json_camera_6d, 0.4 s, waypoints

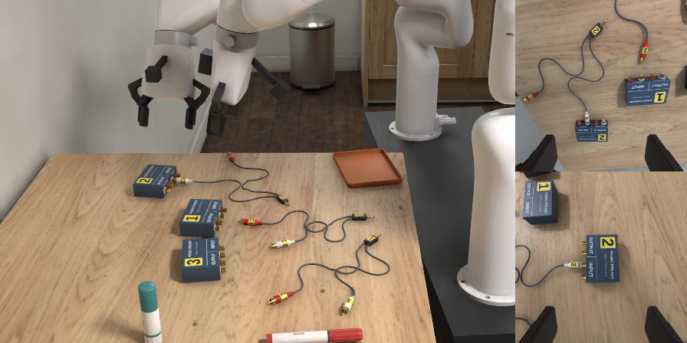R -183 -100 1620, -7 100 -2, -97 -7 23, 89. L -62 -97 1464, -16 86 48, -24 43 -87, 89. Camera 718, -4 -90 -44
{"right": {"position": [-0.183, -0.100, 1.620], "rotation": [-0.224, -0.036, -0.974, -0.972, -0.068, 0.226], "gripper": 0.089}, "left": {"position": [-0.062, -0.097, 1.464], "rotation": [0.958, 0.255, -0.133, -0.236, 0.433, -0.870], "gripper": 0.089}}

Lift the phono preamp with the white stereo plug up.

{"right": {"position": [-0.191, -0.024, 1.616], "rotation": [-0.214, -0.035, -0.976, -0.974, -0.062, 0.216], "gripper": 0.089}, "left": {"position": [-0.062, -0.097, 1.464], "rotation": [0.958, 0.255, -0.133, -0.236, 0.433, -0.870], "gripper": 0.089}}
